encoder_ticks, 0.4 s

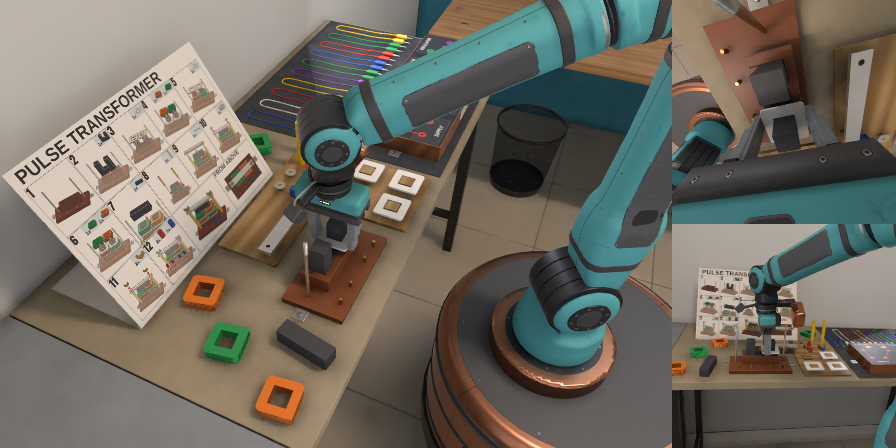R joints -1 -8 123 -4 67 122, 532 -7 54, -3 -7 -100, 87 -49 0, 57. Camera 575 638 726, -5 -71 -70, -100 8 0
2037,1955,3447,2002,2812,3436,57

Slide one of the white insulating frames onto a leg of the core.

2037,1959,3458,2001,2796,3438,47
